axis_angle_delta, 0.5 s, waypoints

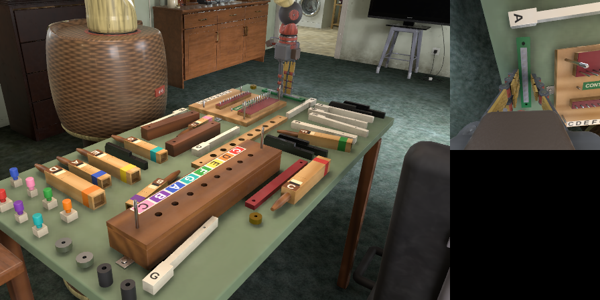R 566 295 28, 1 0 -100, -35 -94 0, 27. Base. Camera 847 -1108 468, -31 84 -44, 93 35 3

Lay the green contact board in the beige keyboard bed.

position: -1.7 -3.9 9.0; rotation: 0.00 0.01 -1.00 15.7; gripper: 1.7
